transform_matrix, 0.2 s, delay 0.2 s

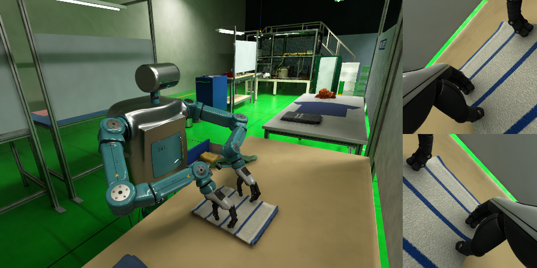R 532 -98 827, -1 0 -100, 100 6 -1, 42, tips 15 18 124, 21 75 125, 4 76 125. L 538 90 828, 0 0 -100, -99 12 0, 42, tips 15 -18 124, 21 -75 125, 4 -75 125. Base. Camera 886 -685 1435, -57 75 -34, 80 60 -3
right matrix: -0.059 0.998 -0.006 0.532 0.998 0.059 0.003 -0.098 0.004 -0.006 -1.000 0.827; gripper: 0.042; thumb: 0.015 0.018 0.124; index: 0.021 0.075 0.125; middle: 0.004 0.076 0.125
left matrix: -0.117 -0.993 -0.001 0.538 -0.993 0.117 -0.001 0.090 0.001 0.001 -1.000 0.828; gripper: 0.042; thumb: 0.015 -0.018 0.124; index: 0.021 -0.075 0.125; middle: 0.004 -0.075 0.125
base: 0.000 0.000 0.000

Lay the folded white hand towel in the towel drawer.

right matrix: -0.059 0.998 -0.006 0.532 0.998 0.059 0.003 -0.098 0.004 -0.006 -1.000 0.817; middle: 0.004 0.075 0.126
left matrix: -0.110 -0.994 0.001 0.538 -0.994 0.110 -0.008 0.090 0.008 -0.002 -1.000 0.817; index: 0.021 -0.076 0.125
